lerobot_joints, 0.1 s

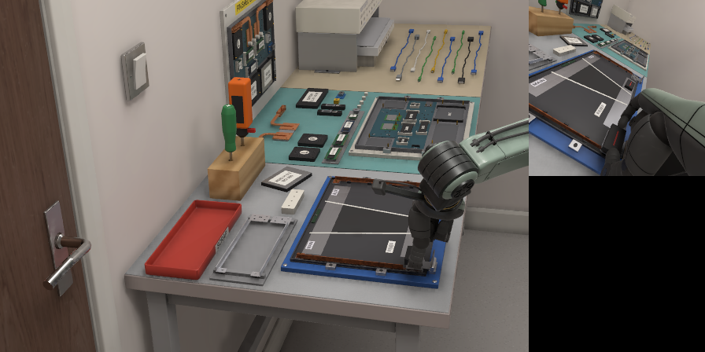R joints -25 9 81 -31 -112 135, 480 52 23, 13 -6 -99, -41 -91 0, 25, tips 22 26 130, 23 85 131, 8 54 76, -13 52 67. Torso joints 828. Base. Camera 883 1237 753, -11 -90 -42, -99 14 -5
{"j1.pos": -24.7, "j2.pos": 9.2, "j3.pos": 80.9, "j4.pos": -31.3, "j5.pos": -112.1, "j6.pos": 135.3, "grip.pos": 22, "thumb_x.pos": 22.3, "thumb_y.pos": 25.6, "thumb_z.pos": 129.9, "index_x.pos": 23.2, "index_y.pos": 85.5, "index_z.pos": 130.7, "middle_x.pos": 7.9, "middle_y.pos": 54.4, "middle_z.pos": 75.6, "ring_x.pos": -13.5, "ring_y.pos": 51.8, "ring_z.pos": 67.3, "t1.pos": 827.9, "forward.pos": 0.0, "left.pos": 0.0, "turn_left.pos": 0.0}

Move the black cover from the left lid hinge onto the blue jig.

{"j1.pos": -24.7, "j2.pos": 9.1, "j3.pos": 81.5, "j4.pos": -31.5, "j5.pos": -112.5, "j6.pos": 134.9, "grip.pos": 9, "thumb_x.pos": 23.1, "thumb_y.pos": 34.7, "thumb_z.pos": 126.9, "index_x.pos": 24.2, "index_y.pos": 74.5, "index_z.pos": 126.7, "middle_x.pos": 8.0, "middle_y.pos": 54.6, "middle_z.pos": 74.3, "ring_x.pos": -13.5, "ring_y.pos": 52.3, "ring_z.pos": 66.3, "t1.pos": 827.8, "forward.pos": -0.2, "left.pos": 0.0, "turn_left.pos": 0.0}
